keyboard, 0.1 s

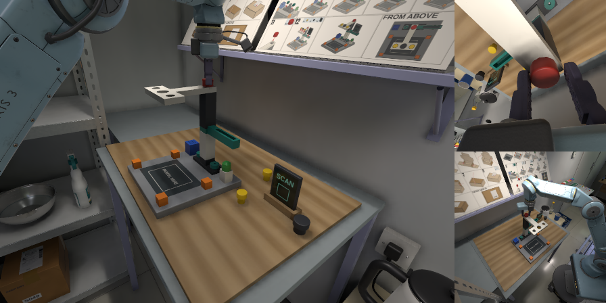R -44 95 604, 0 100 0, -16 0 99, 36. Camera 392, 2 44 90, 100 -5 0

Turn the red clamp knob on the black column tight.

> a3 w1 e10 x8
